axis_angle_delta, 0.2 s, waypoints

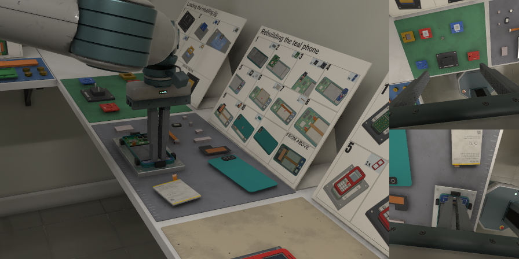R 549 -248 856, 0 0 -100, -100 -3 0, 8. L 556 246 1072, 0 0 -100, 0 -100 0, 128. Base. Camera 228 -1166 1314, 38 85 -38, 92 -39 4

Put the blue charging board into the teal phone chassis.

right position: -0.1 0.1 -0.2; rotation: 0.44 0.17 0.88 0.1; gripper: 0.8
left position: -0.1 0.0 0.0; rotation: 0.20 -0.97 0.13 0.1
base: 0.0 0.0 0.0
